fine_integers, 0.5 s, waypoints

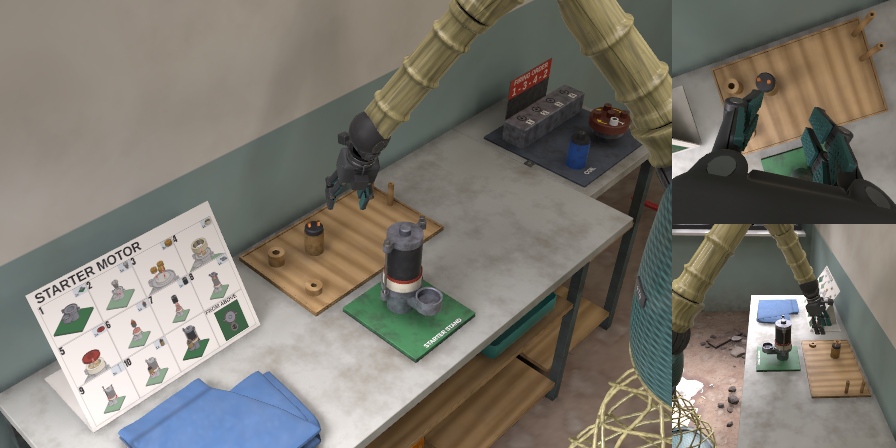R 752 -374 204, 21 -30 -93, -96 -24 -15, 62. Camera 689 1177 1358, 4 -78 -62, -100 -5 0
75163,-37423,20423,23325,-18785,5473,6202

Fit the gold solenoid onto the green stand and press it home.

78978,-39509,17773,27587,-11088,5946,6597
